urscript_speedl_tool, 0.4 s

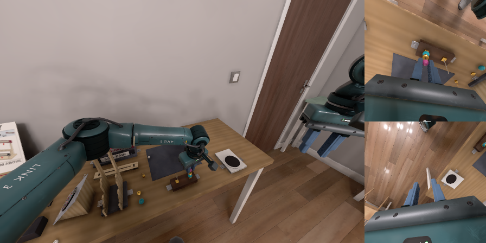R 360 238 245, 0 100 1, -92 -1 38, 31. L 35 459 353, -9 98 15, -85 0 -53, 15. Base. Camera 538, 0 52 86, 100 0 0

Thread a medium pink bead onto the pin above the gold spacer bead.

speedl(in_tool([0.000, 0.000, 0.000, 0.00, 0.00, 0.00]), a=5) # right
rq_move(181) # right
speedl(in_tool([0.003, 0.000, 0.021, 0.00, 0.00, 0.00]), a=5) # left
rq_move(230) # left
set_base([0.000, 0.000, 0.000])
